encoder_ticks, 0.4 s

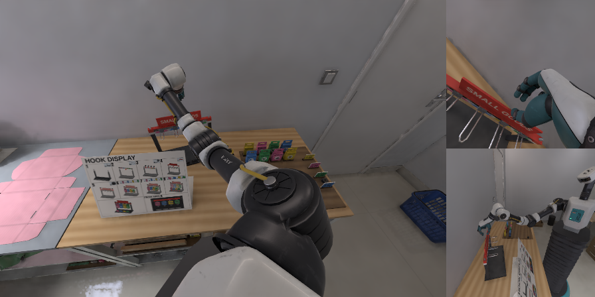R joints 56 25 62 2 -82 16, 629 -506 326, 4 -4 -100, 84 -53 5, 20, tips 15 29 124, 23 64 125, 6 64 126, -10 40 66, -21 39 59. Torso joints 449. Base. Head -56 46. Camera 39 -72 732, 39 -57 -72, -82 -57 0
2690,2333,2752,2076,1120,2231,20,15,29,124,23,64,125,6,64,126,-10,40,66,-21,39,59,449,0,0,2048,1416,2571

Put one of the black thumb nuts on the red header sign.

2690,2333,2752,2076,1120,2231,60,15,-8,124,18,102,125,6,42,82,-10,40,66,-21,39,58,449,0,0,2048,1417,2570
